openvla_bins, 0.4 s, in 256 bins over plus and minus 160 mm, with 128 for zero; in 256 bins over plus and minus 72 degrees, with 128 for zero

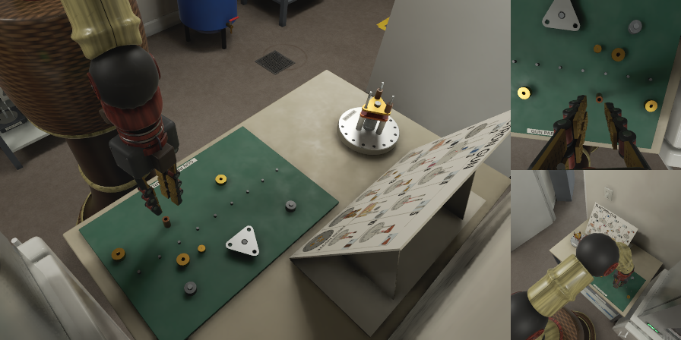R -170 53 684, -2 62 79, -60 62 -51, 26. Base. Camera 666, 2 -63 -78

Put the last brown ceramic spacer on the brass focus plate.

124 139 137 128 128 128 51 128 128 128
